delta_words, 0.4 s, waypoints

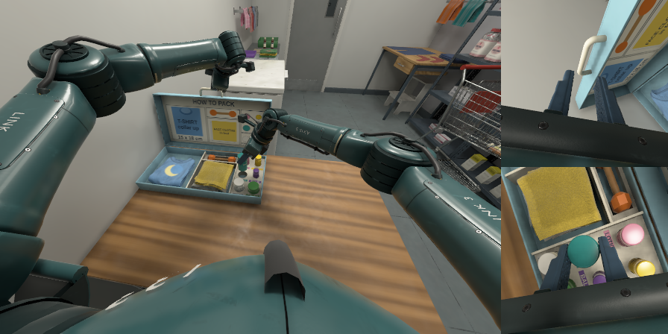R -31 427 477, -50 86 15, 29 1 96, 36. L -128 209 641, -38 58 72, -10 75 -66, 28. Base. Head 8 45. Camera 552, 0 71 71, 100 0 0

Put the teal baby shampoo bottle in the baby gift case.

R left 1 down 20 tipaway 0 close 3 L right 0 tipaway 0 open 1 B500500500 E501500
